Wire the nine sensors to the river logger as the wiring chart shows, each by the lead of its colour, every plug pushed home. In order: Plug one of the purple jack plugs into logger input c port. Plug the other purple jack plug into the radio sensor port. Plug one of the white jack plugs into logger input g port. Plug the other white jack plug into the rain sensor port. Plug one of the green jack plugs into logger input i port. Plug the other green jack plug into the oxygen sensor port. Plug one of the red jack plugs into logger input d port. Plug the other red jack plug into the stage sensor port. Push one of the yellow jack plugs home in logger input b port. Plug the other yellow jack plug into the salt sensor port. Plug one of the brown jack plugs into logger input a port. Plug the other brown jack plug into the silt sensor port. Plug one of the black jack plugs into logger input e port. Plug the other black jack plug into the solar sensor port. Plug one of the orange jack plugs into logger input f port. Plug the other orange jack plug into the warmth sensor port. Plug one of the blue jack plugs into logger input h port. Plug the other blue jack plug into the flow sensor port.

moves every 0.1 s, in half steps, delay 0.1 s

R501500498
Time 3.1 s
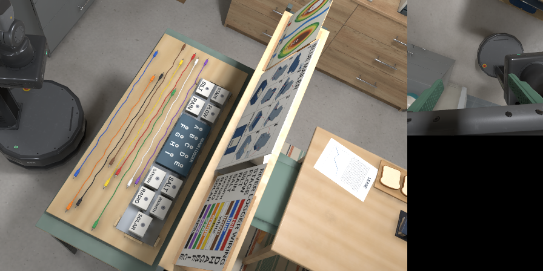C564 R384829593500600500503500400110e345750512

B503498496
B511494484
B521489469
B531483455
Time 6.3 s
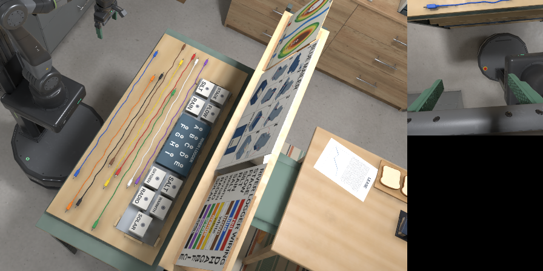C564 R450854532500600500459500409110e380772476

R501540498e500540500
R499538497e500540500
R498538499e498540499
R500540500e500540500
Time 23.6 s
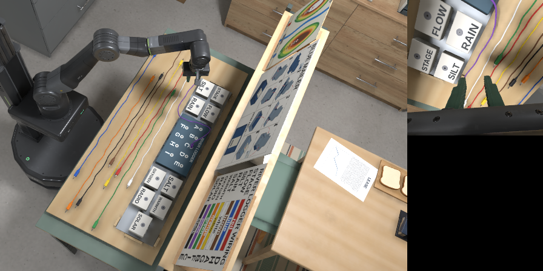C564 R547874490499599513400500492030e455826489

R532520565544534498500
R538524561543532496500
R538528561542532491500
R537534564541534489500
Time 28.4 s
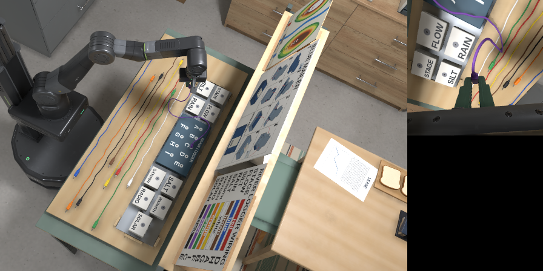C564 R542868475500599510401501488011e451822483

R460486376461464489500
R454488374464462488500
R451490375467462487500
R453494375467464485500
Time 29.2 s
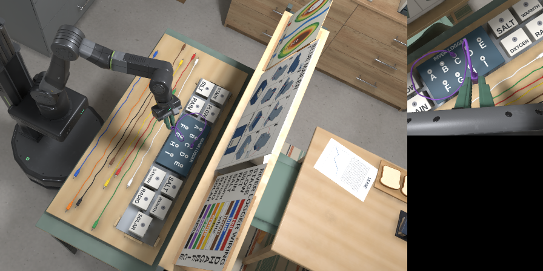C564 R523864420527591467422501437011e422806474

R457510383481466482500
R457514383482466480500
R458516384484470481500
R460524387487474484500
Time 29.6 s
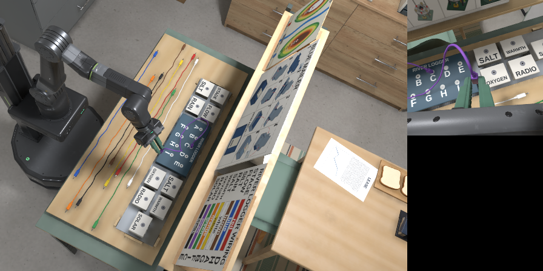C564 R513866394549580465441501419011e412804469

R461536387491478485500
R465550393494484489500
R470564404496490494500
R481572430
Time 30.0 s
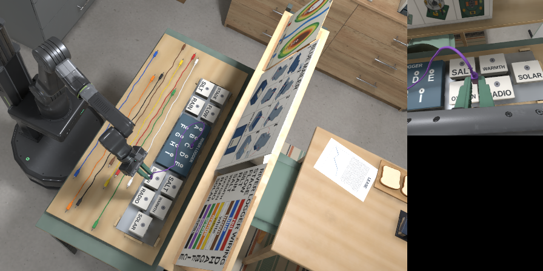C564 R505874369562572470456501410011e413806458

R490570455
R496556477498500499500
R499538491
R500518500
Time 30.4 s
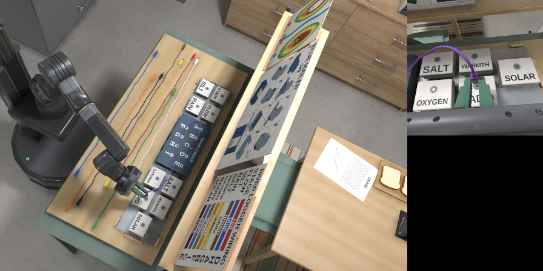C564 R502889357564571470458500409011e418811447

hold
R499498504
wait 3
R499498504
R500498504
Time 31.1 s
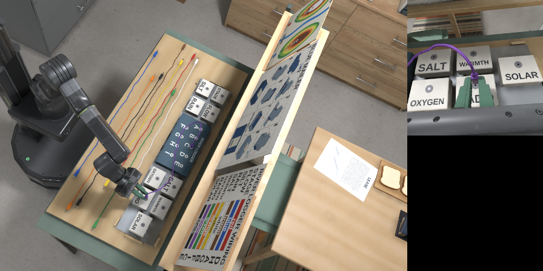C564 R502892357564571470458500409011e418811446

hold
hold
hold
R497500503
R497502503
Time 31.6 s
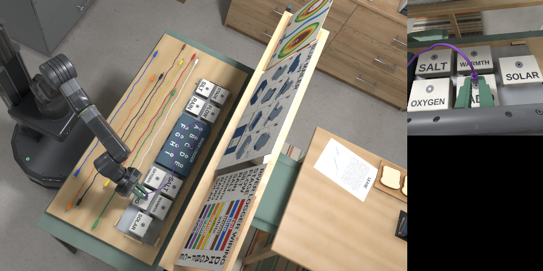C564 R503892357564571470458500409011e419811446

R497504503
R497506503
R497512501
R497516501
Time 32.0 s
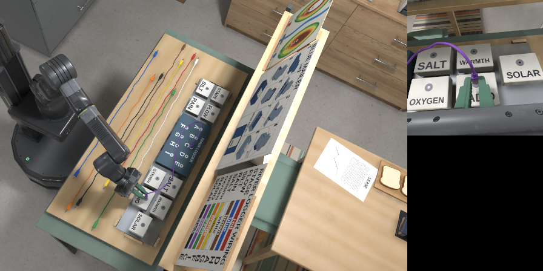C564 R502894358564571470458500409011e419811446

R499520504
R497528503
R497532503
R497532503
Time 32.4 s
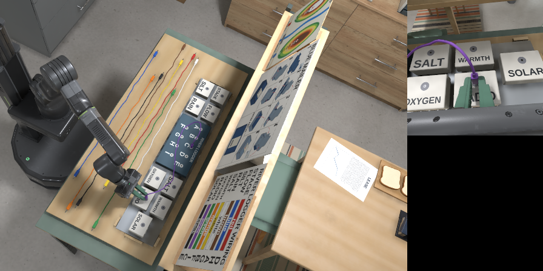C564 R502897357565569469458500409011e419812445

hold
R497516503
R497506503
R497498503
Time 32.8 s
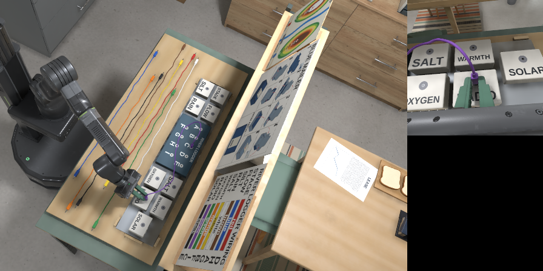C564 R502898357565569469458500409011e420812445

R497496503
hold
hold
R497496503502500501519
hold
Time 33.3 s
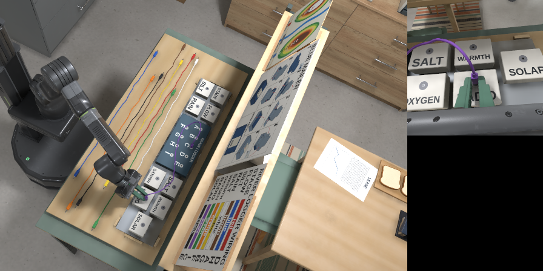C564 R502898357564570470458500409011e420812445

hold
hold
hold
R499498502
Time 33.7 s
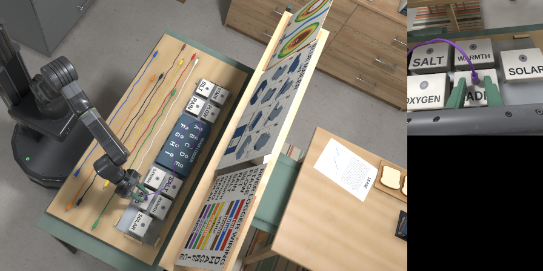C564 R502898358564571470458501409030e420812445

R491488507
R475470514
R457448521500494504500
R445432530504484510500
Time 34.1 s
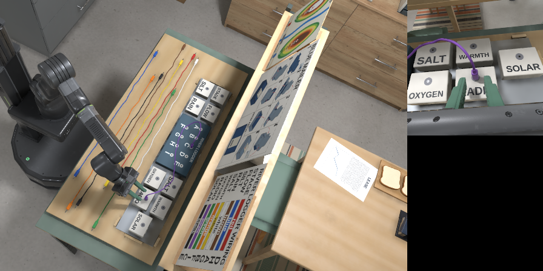C564 R498894359564571471458501409030e417811447

R454434529508476518500
R474448522508466527500
R489460517506460533500
R494464515505460535500
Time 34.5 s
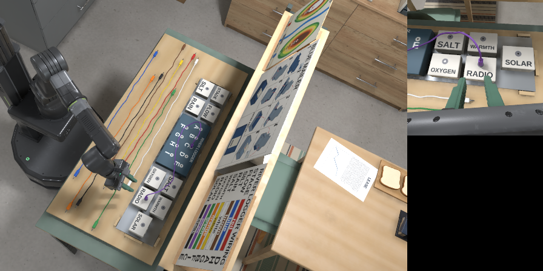C564 R490881365556582487478500402030e411808451

R497466518504460534500
R500470522501460535500
R500476526498462536500
R501484530496464537500
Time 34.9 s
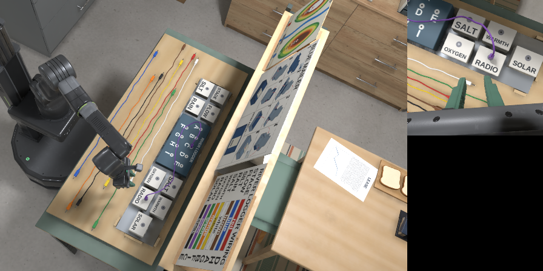C564 R490874368534594502508500400030e418812445

R499490534492464536500
R499498534489464537500
R500504532487464538500
R501512529485466537500
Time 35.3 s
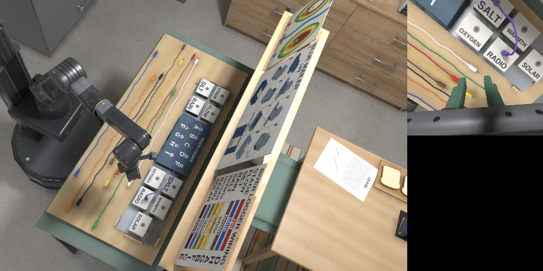C564 R490872375505600502536500407030e427815446

R498514525482466534500
R498518521480466533500
R499520519476468533500
R500522515474470533500
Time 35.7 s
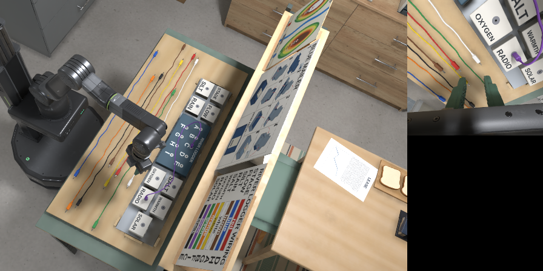C564 R490876380480597485559500419030e433816450

R498522514473470530500
R499522513471468529500
R500522511467468528500
R500524511466470525500
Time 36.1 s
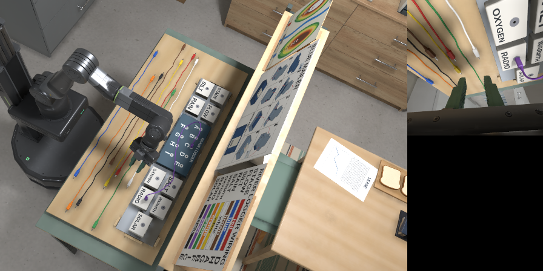C564 R490881383465584459577500436030e436816457

R500528511465470523500
R499534513463470522500
R499542513470476516500
R500548515482484508500
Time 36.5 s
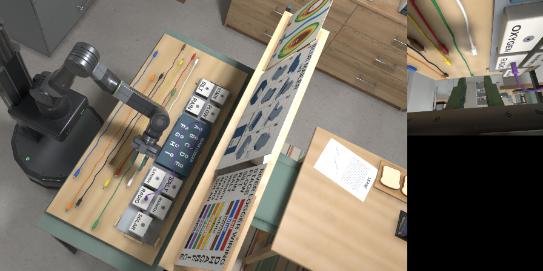C564 R490888385464563431589500455030e437815463

R500540511492492503500
R498518506497498501500
hold
hold
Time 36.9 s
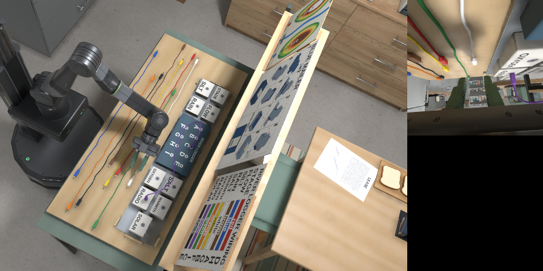C564 R491895387467557425591500459030e439816464

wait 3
R498500499
hold
R498498499
R498498499
hold
R498500499500500500496
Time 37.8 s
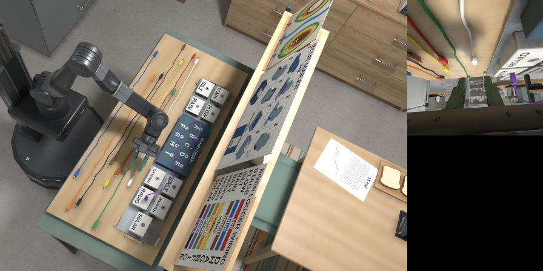C564 R491895387466557425591500459030e439816464

R494508489
R487520478
R482534465
R480542459
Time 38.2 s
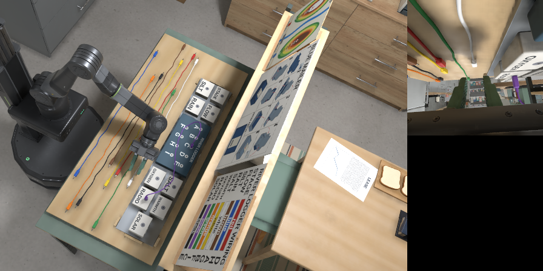C564 R489899383466557425591500459026e440817462

R484536465
R488526476
R491516485
R494510493
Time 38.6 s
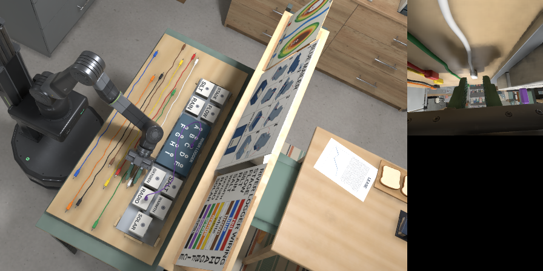C564 R486906376466558425591500459026e442819457

R496504499
R498500499
hold
R499500502500498500474
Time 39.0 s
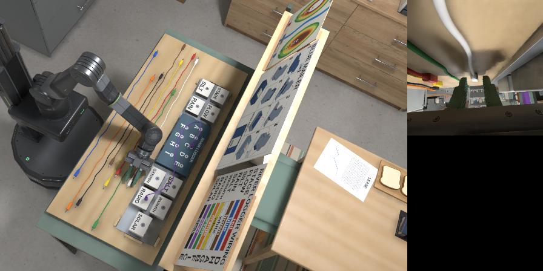C564 R485907375466557425591500459026e442820456

R499500502
hold
hold
hold
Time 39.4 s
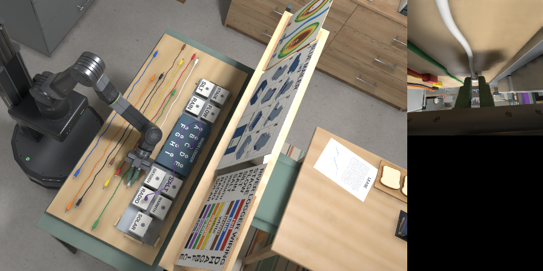C564 R485907375467557425592500460011e442820456

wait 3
R502472505501502498500
R507446509503504497500
R512424518514512493500
R518416525524522488500
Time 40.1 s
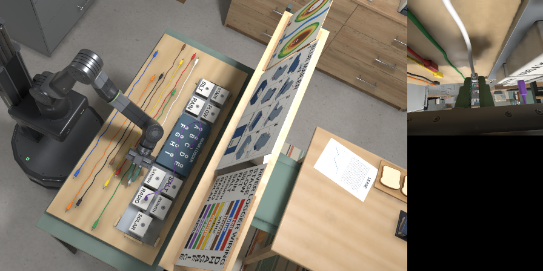C564 R487900377466560428591500458011e440818458

R517426526531530482500
R518444525532532479500
R518454525532530479500
R519456527531530476500
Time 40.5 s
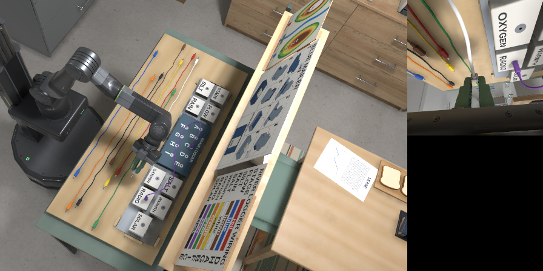C564 R491885382463579452579499439011e438816459

R520458530528532473500
R522460531526532472500
R525464534525532471500
R528468537523534470500
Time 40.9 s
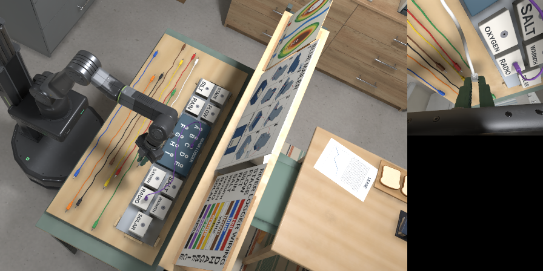C564 R497876388473594478562499422011e438817456

R531470541521534470500
R533474541517534468500
R534478544515534467500
R535480547513536467500
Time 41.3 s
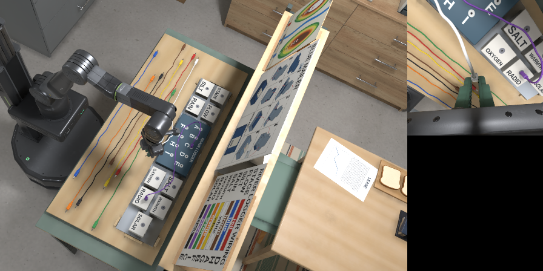C564 R504870397493600497539500408011e436816456

R539484548510536465500
R540488551507536466500
R542492551505538467500
R544496552503538467500
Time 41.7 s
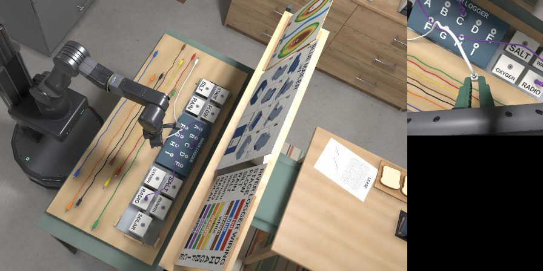C564 R513867408518598502512500401011e428811461

R544500552500538468500
R544506552498538469500
R546514551495540470500
R548526552494540472500
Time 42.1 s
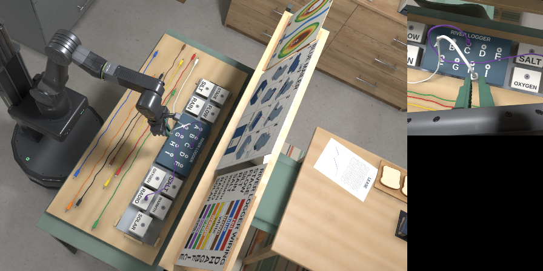C564 R524868419541591492482500402011e420806469

R551550551493534475500
R552574547491528479500
R541580532494516487500
R524574516
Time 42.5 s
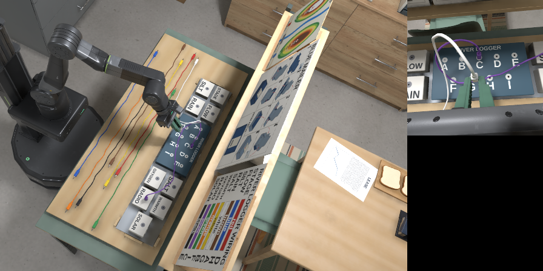C564 R535881430551583477458500409011e421806475

R509556504
R504536500
R500516500
R498504499
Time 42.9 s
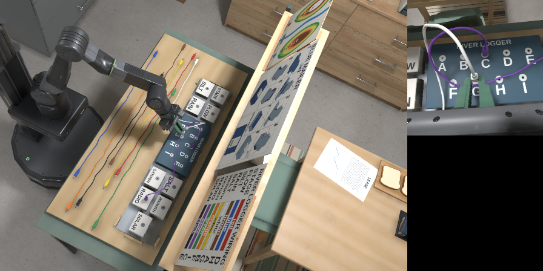C564 R538892431552582476458500409011e427808475

hold
hold
hold
R497502501
R497508501
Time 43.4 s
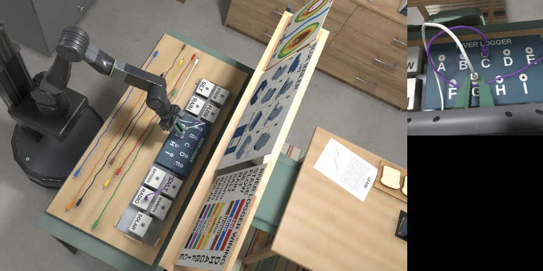C564 R538892430552582476458500409011e427809475

R496516500
R496520500
R498522499
R498524499
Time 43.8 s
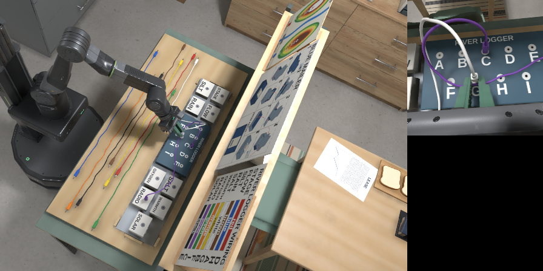C564 R538896431553582476458500409011e428809474

R498530499
R498532499
hold
R498518499
